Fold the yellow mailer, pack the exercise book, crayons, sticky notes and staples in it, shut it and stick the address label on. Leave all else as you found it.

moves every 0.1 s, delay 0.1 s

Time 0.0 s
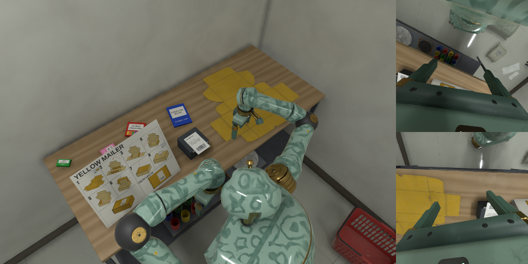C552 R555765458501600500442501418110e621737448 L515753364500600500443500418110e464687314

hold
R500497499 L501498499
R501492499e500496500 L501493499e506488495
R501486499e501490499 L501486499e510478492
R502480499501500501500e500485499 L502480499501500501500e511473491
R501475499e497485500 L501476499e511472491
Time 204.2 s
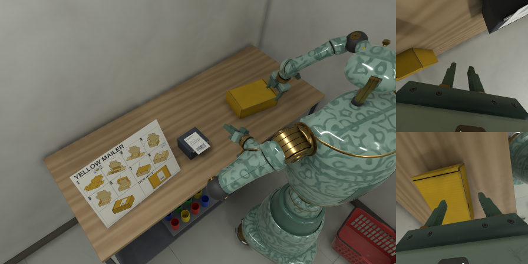C552 R605781530484598516544521413074e676689523 L540782471446526580429434474028e525748374

R500500500 L473511453486502530500
L469513454486501530500e491477483
L467514456486501529500e493480487
L469513463488500525500e495485490
L474511471490499519500
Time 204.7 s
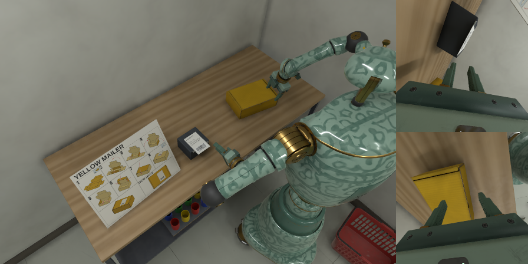C552 R605781530484598516544521413074e676690523 L525788446439516577474403500028e520734363

L485507484494499511500
L495502495
hold
L500500500
L499500501
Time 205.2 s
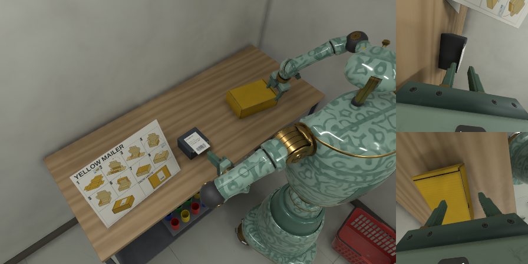C552 R605781530484598516544521413074e676690523 L518791439436512576492401509028e519732361

L494502508
L489504516
L488504518
L489503515
L490501512
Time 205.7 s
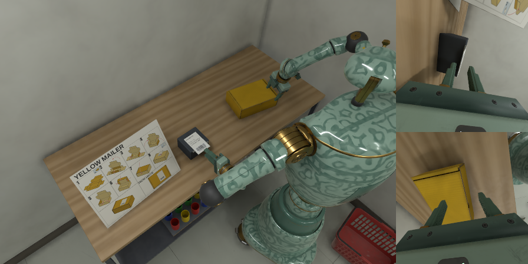C552 R604781530484598516544521413074e676690523 L514792444435512575492401509028e519733363

L492501510
L495500506
L498500502
hold
hold
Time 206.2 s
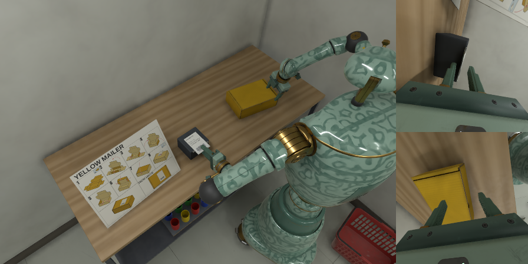C552 R604781530484598516544521413074e676690523 L510793448435512575492401509028e518734365

L501499500500500500472
hold
hold
hold
hold
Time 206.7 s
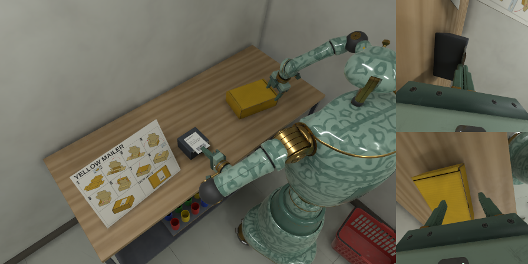C552 R605781530484598516544521413074e676690523 L510793448435512575493401509000e518734365

L500501499
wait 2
R500498509504488498488 L500491499
R499497518508476496474 L501480498
R499497522510472495500 L505469492
R499497522510472495485e501501500 L512463490
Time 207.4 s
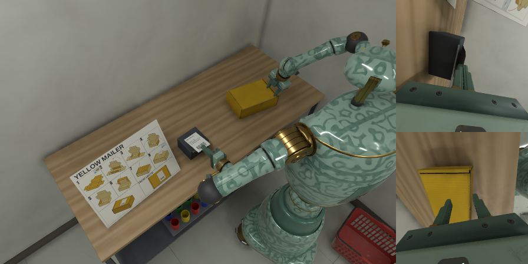C552 R604780535484597519563525427048e676690524 L511787448435512575492401509000e517731364

R500497522510472495500e501500500 L525464504500503498500
R499497522511471494482 L536470523499506496500
R500498523511472493500 L541481540499507496500e501520517
R499497523511472493493 L541490550499506497500e507536528
R499497523511472492500 L540495553499505498500e512544535
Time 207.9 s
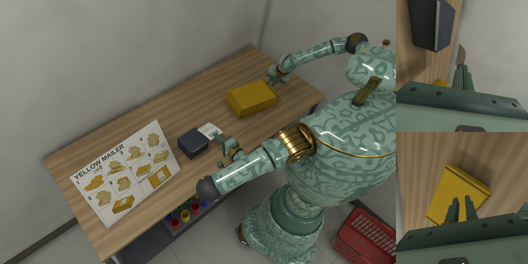C552 R604779548482594529593526474007e677692524 L527773458442517579487402512000e516728365

R499497522511473491493 L542496552499505499500e517544540
R500497521510473490500 L543497552499504499500e521542545
R499496522511473490500 L543497552498504499500e525537548
R499497522511473490500 L543497551498504499500e528532550
R499498520510475491500 L544496550498504499500e530527551
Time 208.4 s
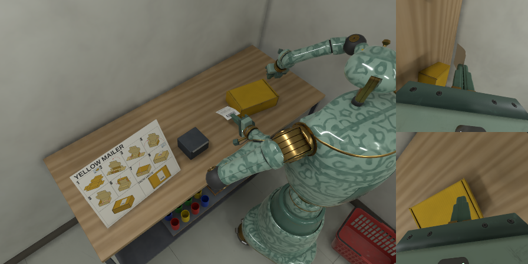C552 R603778560481591538596509527000e676694524 L548772486448521583486402516000e525751387

R500498512507485494500 L545496549498504500500e533521552
R500499504503495498500 L545497549498504500500e535515551
R500499500 L545498549498503500500e537510550
L545499549498503500500e538504550
L544501550498503500500
